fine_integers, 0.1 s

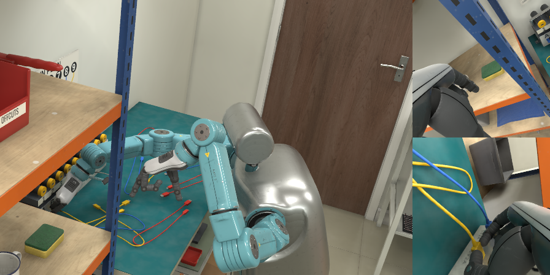R 775 -67 818, 46 -20 -86, 32 94 -4, 4, tips 20 33 107, 18 59 108, 6 45 63. L 475 300 1151, 0 0 -100, -100 0 0, 72, tips 15 12 123, 16 -105 124, 6 -44 74. Base. Camera 555 1476 1938, -14 -88 -46, -99 8 14
77465,-6736,81772,4180,25913,-1695,440,1965,3277,10665,1809,5901,10821,641,4533,6269,47503,29962,115112,-22204,22203,-26,7188,1521,1230,12299,1554,-10536,12380,610,-4381,7432,0,0,0

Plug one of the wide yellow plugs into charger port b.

77414,-6867,81578,4192,25945,-1712,433,2072,3126,10664,1913,5950,10820,643,4531,6279,47502,29939,115129,-22203,22201,-26,7199,1517,1199,12309,1587,-10566,12422,613,-4380,7420,0,-1,0
